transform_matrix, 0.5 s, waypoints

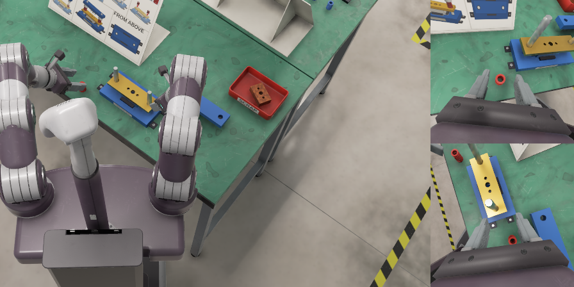R 457 -169 113, 37 30 -88, 66 -75 3, 58. L 559 114 73, 39 -60 -70, -84 -54 0, 54. Base. Camera -513 -110 1802, 43 -12 -89, -5 -99 11
right matrix: 0.651 0.665 0.367 0.457 0.595 -0.747 0.297 -0.169 0.471 0.025 -0.882 0.113; gripper: 0.058
left matrix: 0.383 -0.839 0.387 0.559 -0.590 -0.545 -0.596 0.114 0.711 0.000 -0.703 0.073; gripper: 0.054
base: 0.000 0.000 0.000

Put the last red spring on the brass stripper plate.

right matrix: 0.589 0.590 0.552 0.412 0.438 -0.807 0.395 -0.232 0.679 0.009 -0.734 0.072; gripper: 0.055
left matrix: 0.384 -0.837 0.389 0.559 -0.589 -0.547 -0.595 0.113 0.711 -0.001 -0.703 0.074
